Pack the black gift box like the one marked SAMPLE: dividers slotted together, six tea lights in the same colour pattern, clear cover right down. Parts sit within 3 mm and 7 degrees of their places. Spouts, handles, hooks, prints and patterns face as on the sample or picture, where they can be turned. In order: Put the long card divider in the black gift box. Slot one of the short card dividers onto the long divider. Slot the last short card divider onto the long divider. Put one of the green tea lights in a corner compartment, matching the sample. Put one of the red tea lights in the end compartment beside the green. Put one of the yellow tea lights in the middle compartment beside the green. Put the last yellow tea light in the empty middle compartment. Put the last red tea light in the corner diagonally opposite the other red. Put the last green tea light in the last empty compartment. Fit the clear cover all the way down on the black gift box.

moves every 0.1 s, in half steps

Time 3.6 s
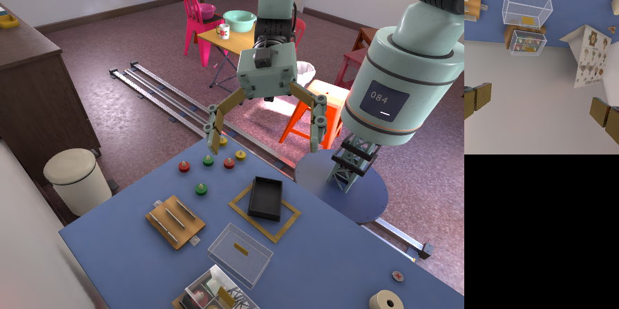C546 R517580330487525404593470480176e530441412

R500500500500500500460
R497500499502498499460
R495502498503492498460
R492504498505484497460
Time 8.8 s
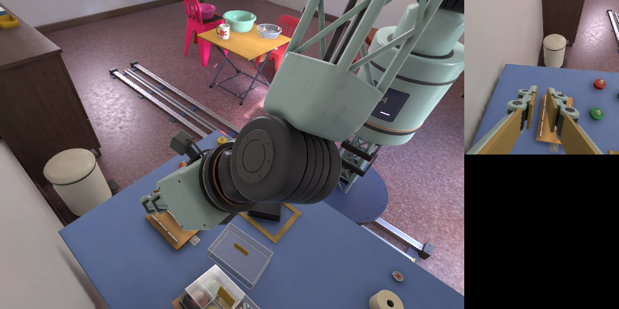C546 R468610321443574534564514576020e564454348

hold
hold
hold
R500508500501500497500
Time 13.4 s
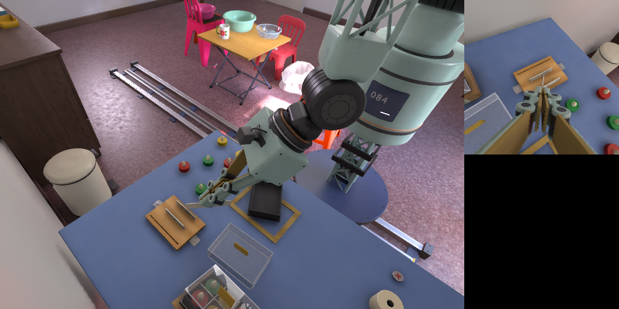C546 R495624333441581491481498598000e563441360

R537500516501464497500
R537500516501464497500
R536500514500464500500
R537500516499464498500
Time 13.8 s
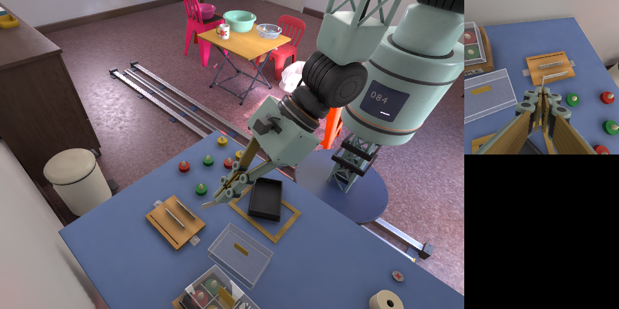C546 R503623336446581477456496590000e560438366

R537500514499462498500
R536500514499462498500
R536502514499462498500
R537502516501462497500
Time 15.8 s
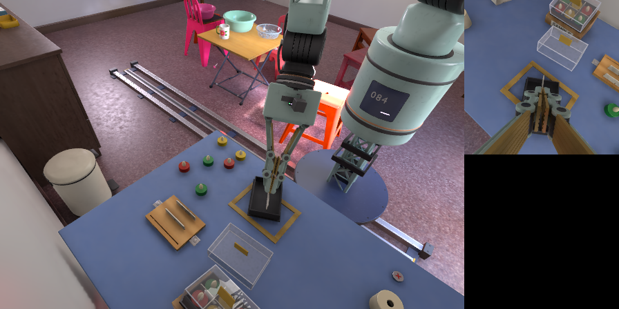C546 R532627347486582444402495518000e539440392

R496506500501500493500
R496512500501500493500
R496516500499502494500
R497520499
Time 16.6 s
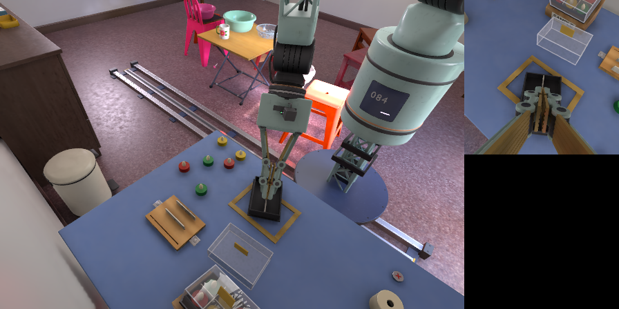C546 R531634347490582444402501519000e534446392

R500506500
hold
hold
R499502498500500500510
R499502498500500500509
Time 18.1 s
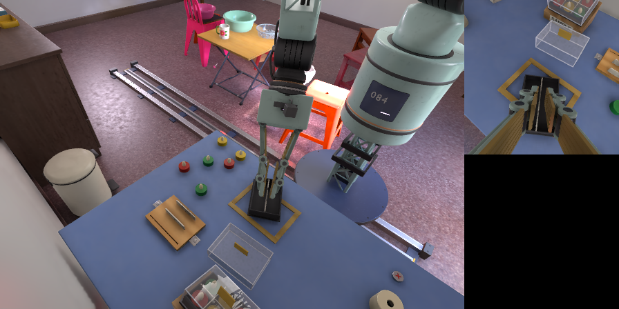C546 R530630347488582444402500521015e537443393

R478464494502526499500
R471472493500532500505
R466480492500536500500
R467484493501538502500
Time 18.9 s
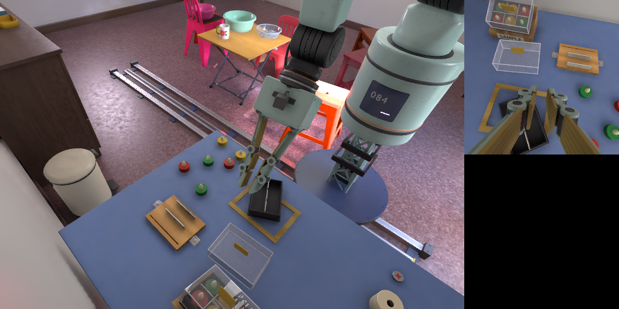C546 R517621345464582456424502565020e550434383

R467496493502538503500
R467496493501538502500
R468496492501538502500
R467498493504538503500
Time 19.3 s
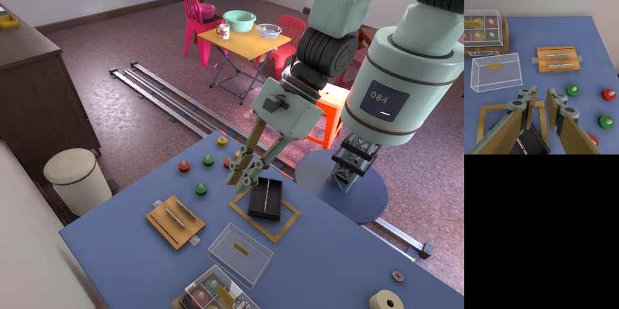C546 R510620343454582467445502583020e556433377

R468500492504538503500
R468500492502538503500
R468500492502538503500
R468500492503538501500
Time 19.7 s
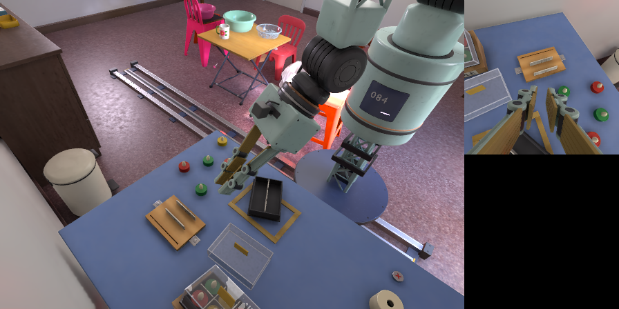C546 R503620342446582482470501595020e561434369

R468500492503538501500
R468500492501538502500
R468502492502538503500
R467502493502536503500
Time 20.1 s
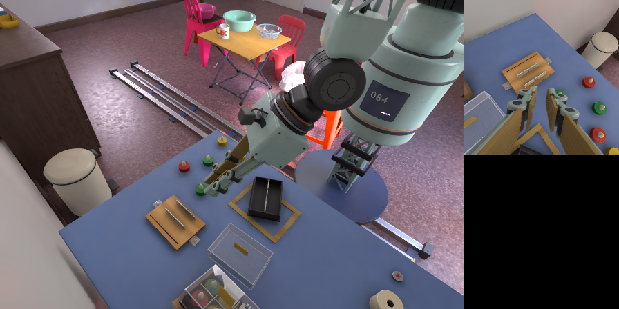C546 R496620340443582498497501600020e564436364

R468504492501536502500
R468502492501538502500
R467502493501538502500
R467504493501536502500
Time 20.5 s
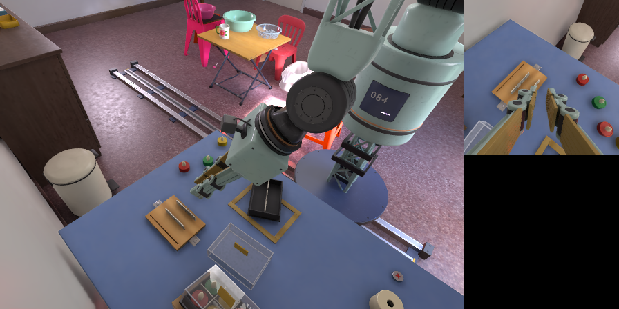C546 R488621339445582514525501597020e564441359

R469508494501536502500
R468510492501536502500
R468510492501536502500
R469514494501534502500
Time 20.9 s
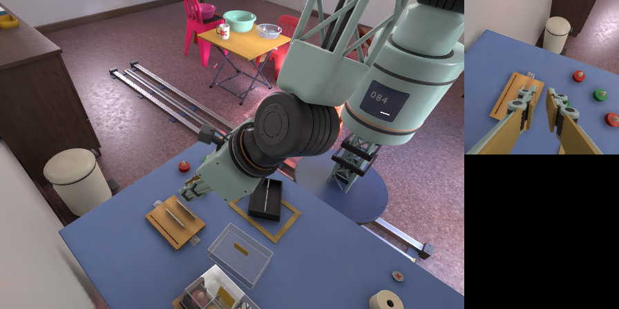C546 R481623337451582529551500586020e561449355

R474518494499530503500
R476522495499526503500
R485522497498516501500
R492522498498508501500
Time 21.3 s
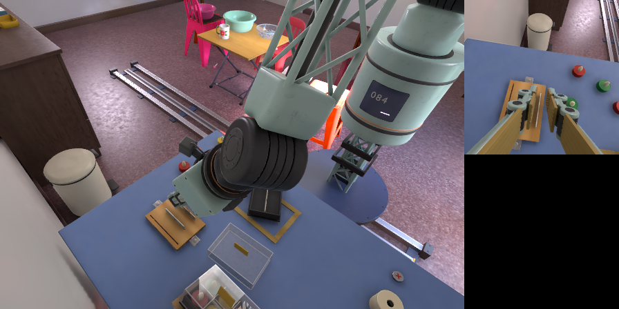C546 R476627336458582538566500575020e557458352

R498514501
R500508500
R500502500
hold
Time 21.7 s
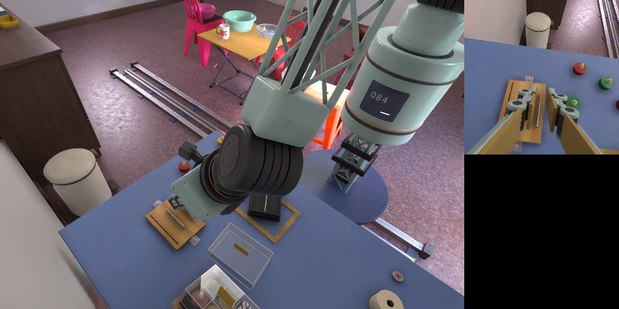C546 R476629336458582538567500574020e556460351

hold
hold
R501508502501500502500
R499516503
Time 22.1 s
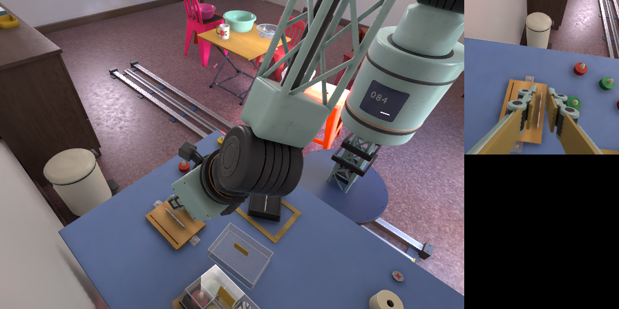C546 R476630336457582538567501574020e556461351

R501522502
R500520500502500499500
R500516500
hold
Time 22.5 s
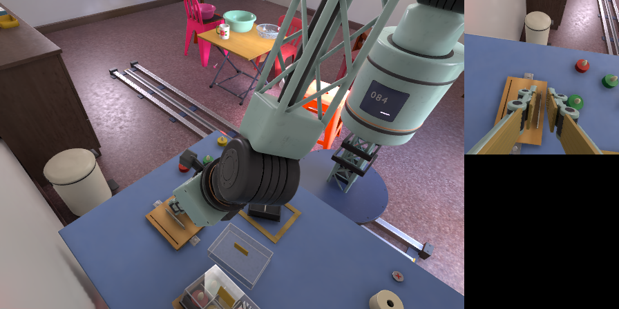C546 R476634336458582539567500574020e555465349

R500502500
hold
hold
R500498500500500500480
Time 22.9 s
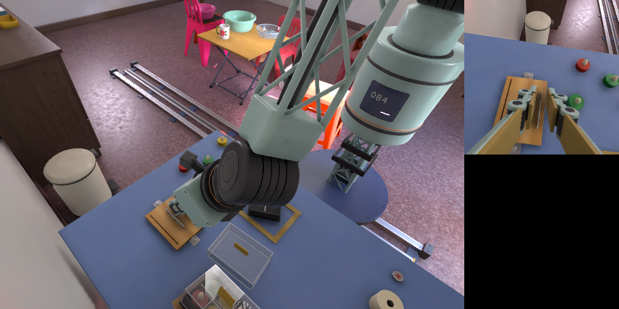C546 R476634336458582539567500574020e555465349

hold
hold
hold
hold
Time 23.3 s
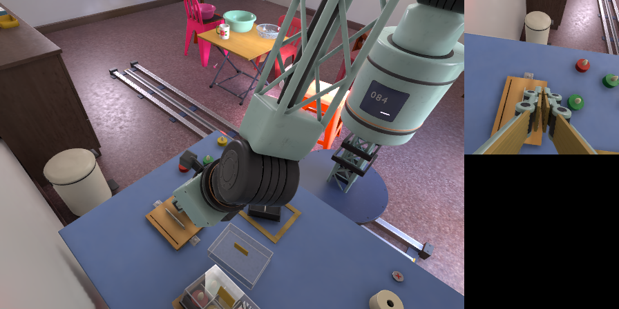C546 R476634336458582539567500574001e555465349

hold
hold
hold
hold
hold
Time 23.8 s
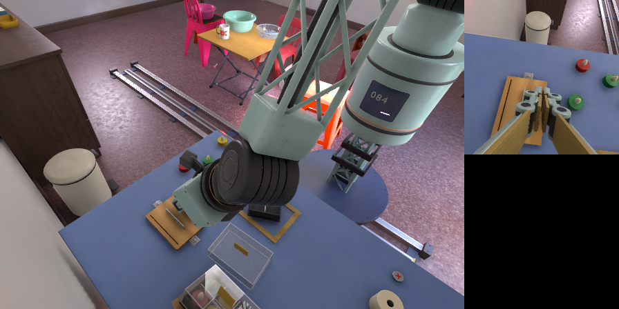C546 R476634336458582539567500574000e555465349

R500492500
R503480501
R513464502500496500500
R528458505500492500500
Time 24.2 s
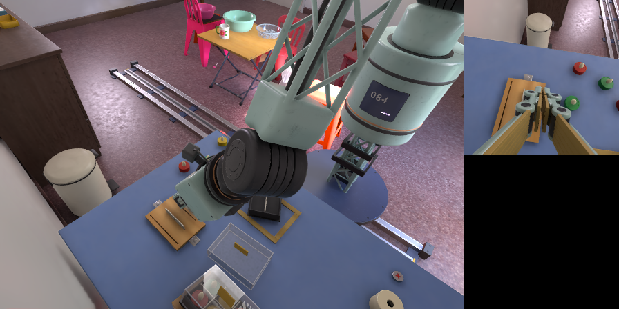C546 R478629337456582538565500576000e556461350

R555460508502484499500
R578470509502478499500
R594480512502472499500
R600488515502470499500
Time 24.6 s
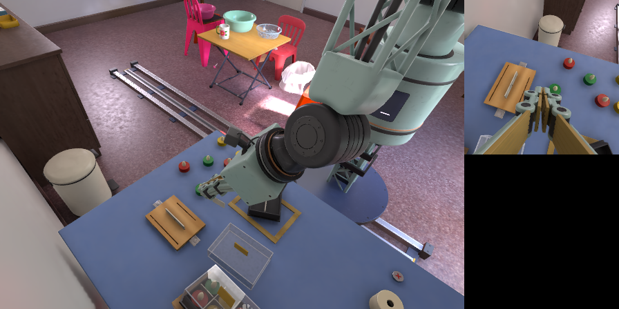C546 R495623339449581528550501587000e567447351

R601494517503470498500
R600500515503472496500
R593504515503474496500
R585506512503476496500
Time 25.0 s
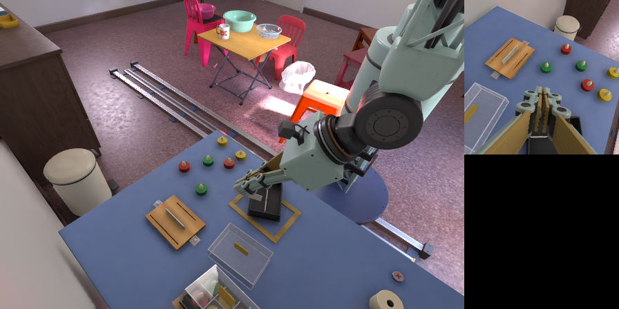C546 R517622342443581516529501596000e578439349

R565508510503482496500
R548510508503486496500
R530514504501492497500
R518514504501496497500
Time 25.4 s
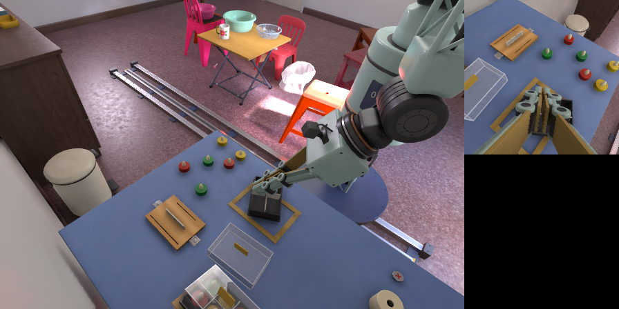C546 R526625343443581511519500598000e583439346

R507510501502498499500
R503506501
hold
hold
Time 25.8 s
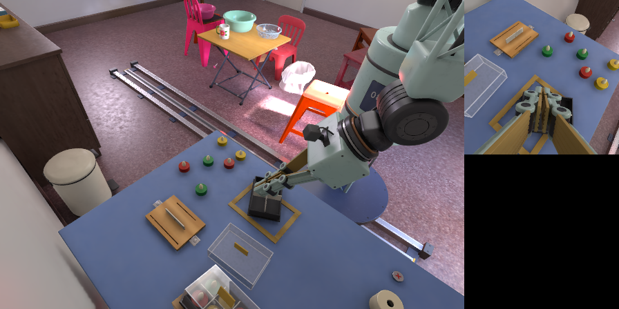C546 R527626343443581512519499598000e583440345

hold
R497506499497498499500
R498514501
R500518500
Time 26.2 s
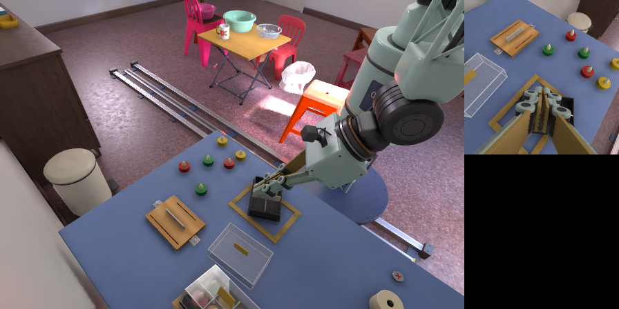C546 R527627343443582510518500598000e582441345

R502520499499500498500
R500520500
R498524501
R497524499
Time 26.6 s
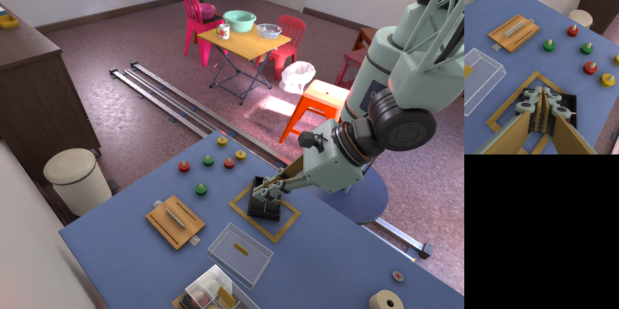C546 R527632343444582510518500598000e580444344

R500518500
R500516500
R500510500
R500506500
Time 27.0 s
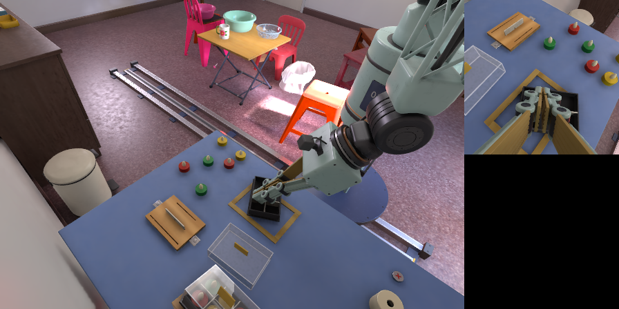C546 R527633343444582510518501598000e579446342

R498502501
hold
hold
R500502500500500500510
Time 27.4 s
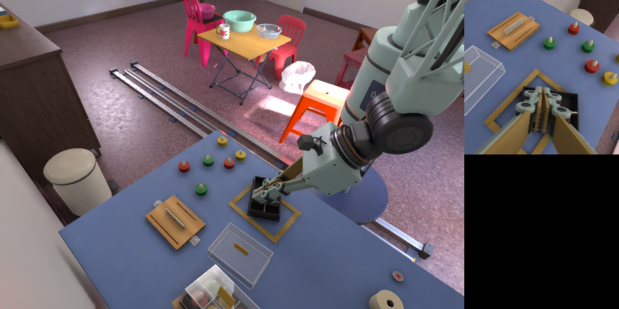C546 R527633343444582510518501598000e579446342

R500502500500500500509
hold
hold
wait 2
R499500498
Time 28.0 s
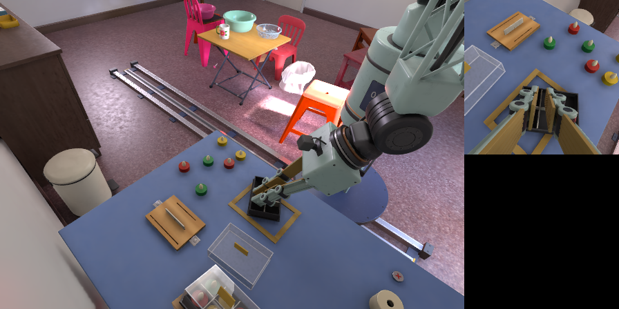C546 R527634343444582510518501598015e579447342

hold
hold
R500490500
R498480501
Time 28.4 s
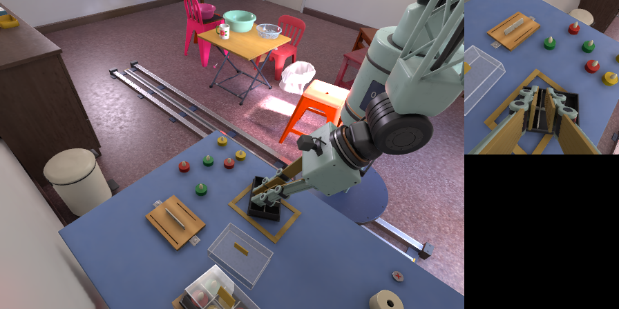C546 R527633343444582510518501598015e580446343

R490468499500502500500
R478462494500506500500
R455464489502514499500
R432470485502520499505
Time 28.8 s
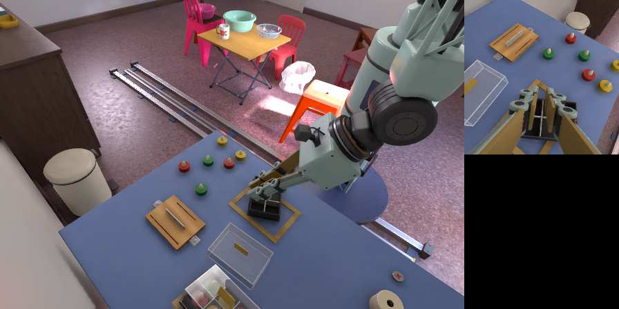C546 R523626342444582511521501598015e580440347

R411482481500524500500
R405486477499526503500
R401494475499528503500
R402498477499528503500
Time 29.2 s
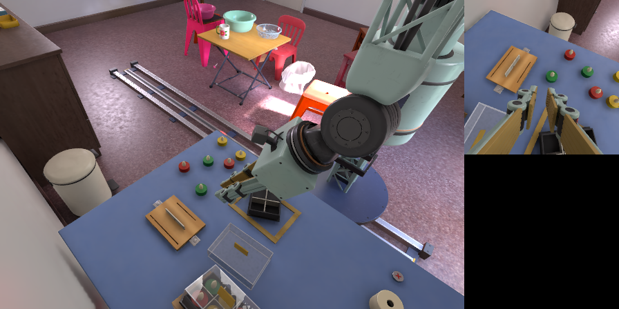C546 R502622337449582524542500591020e572443351

R400500478499528503500
R402504477499526503500
R409510480500522504500
R422514484498520505500
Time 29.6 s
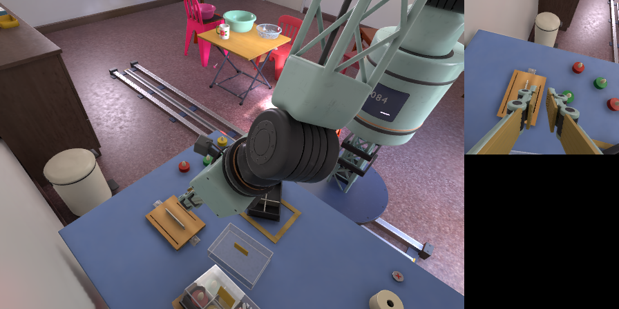C546 R483623333455583533558499581020e561454351

R439516488498514505500
R457518492498510505500
R475520496
R486518496500502504500
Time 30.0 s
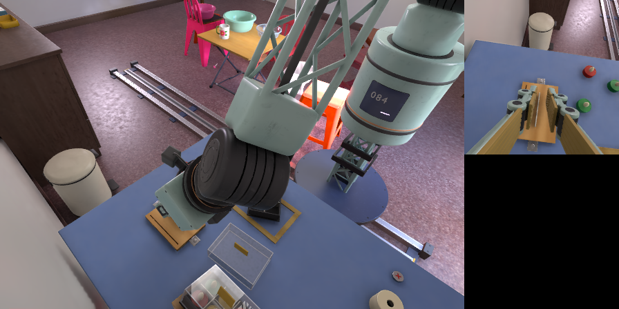C546 R471627330459583538567499574020e555463350

R496514500
R497508499
hold
R500500500
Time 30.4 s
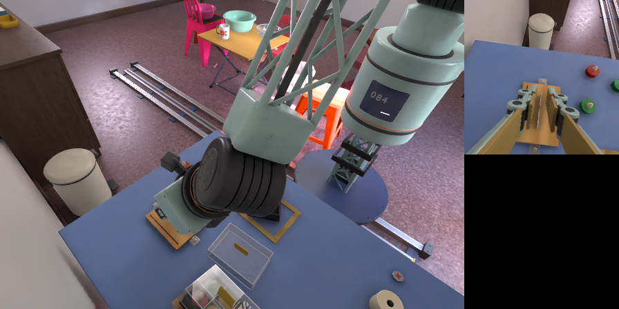C546 R470629330458582539568500574020e554465349

hold
hold
R502510499
R502518499
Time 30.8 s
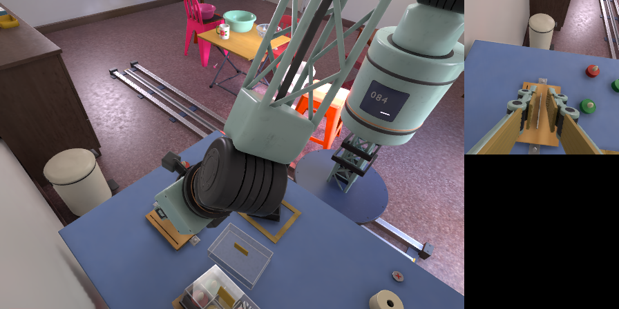C546 R470630330458582538567500574020e554466349

R502524499
R500520500
R500516500
R500510500
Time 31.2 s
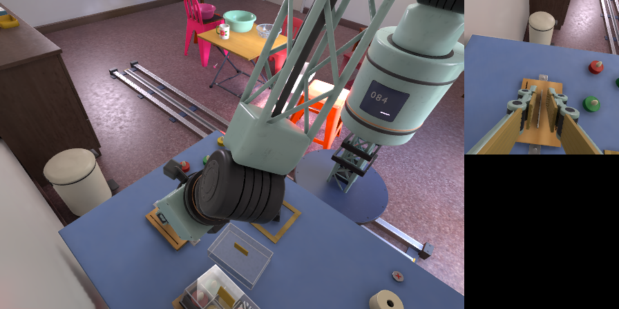C546 R471634330458582539568500574020e554469348

hold
hold
R501498502500498500480
hold
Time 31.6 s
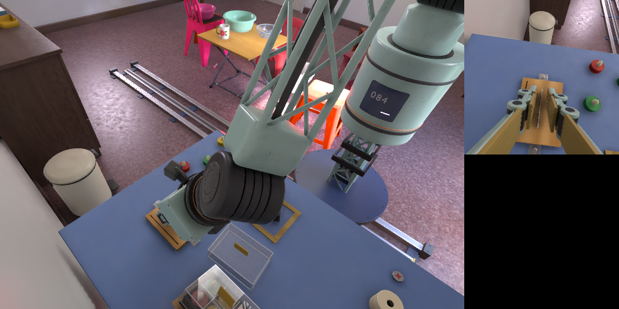C546 R471634330457582538567500574020e554469348

R500500500
hold
hold
hold
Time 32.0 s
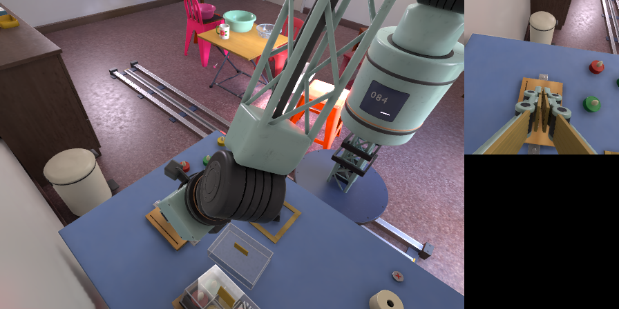C546 R471634330457582538567500574001e554469348

hold
hold
hold
hold
R500492500
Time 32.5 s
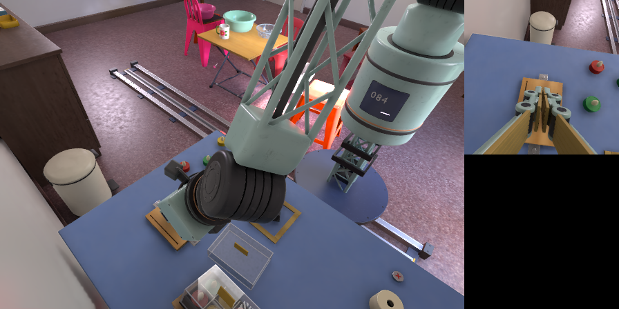C546 R471634330457582538567500574000e554469348

R501480502
R512466505500498500500
R528460509500494500500
R552462519500486500500
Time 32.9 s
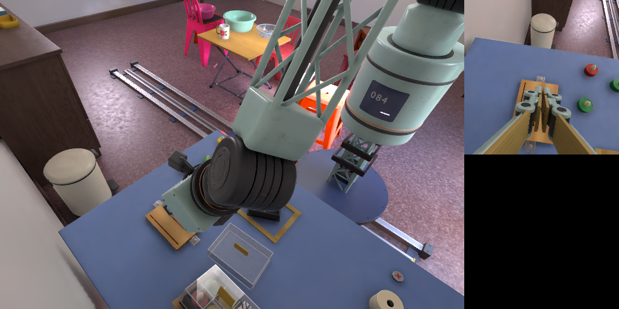C546 R473628331456582537565501576000e556462349

R573470528502480499500
R587480534502478499500
R594488537501478497500
R595494539503476496500
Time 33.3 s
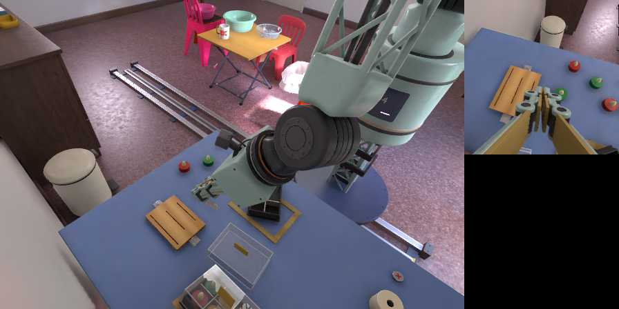C546 R491623337449581528550502586000e566447352

R597498538503476496500
R595500539503476496500
R594502537503476496500
R588506535504478495500
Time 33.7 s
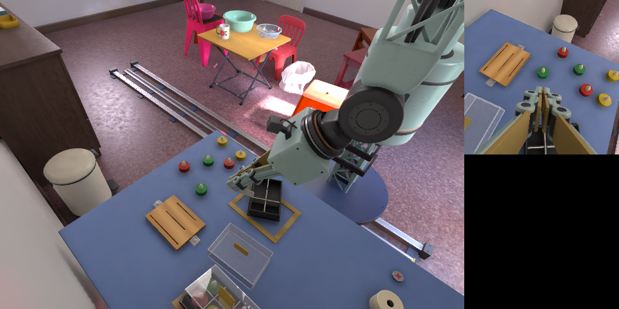C546 R512623345444581517532502595000e575439352

R578508532503482496500
R560510526503486498500
R545510519503490498500
R529512511503494498500
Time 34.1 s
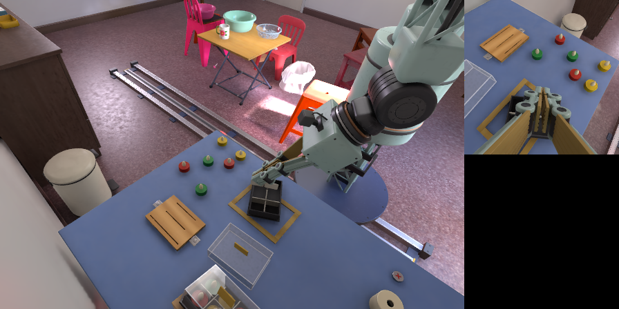C546 R527624351443582511520501598000e580438349

R517512506501496497500
R506510503
R501506502
R500502500500500500500
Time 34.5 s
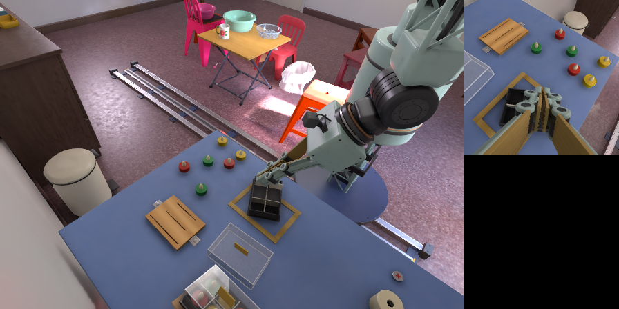C546 R529626352444582510518500598000e580439348

R500502500
hold
hold
R498506501
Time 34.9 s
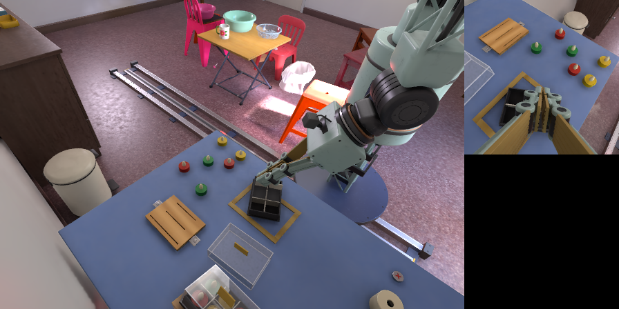C546 R529626352444582510518500598000e580439348

R498512501
R500518500
R500518500
R500520500
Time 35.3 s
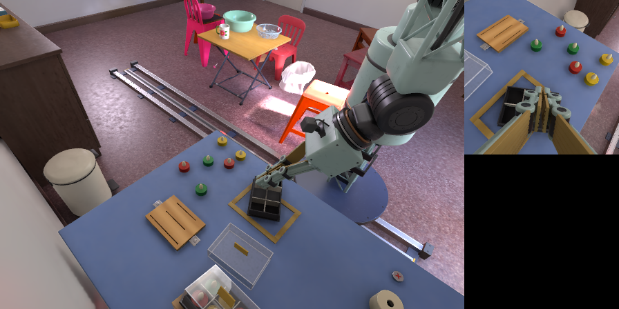C546 R529630352444582510518500598000e579442346

R500520500
R500522500
R500520500
R500516500
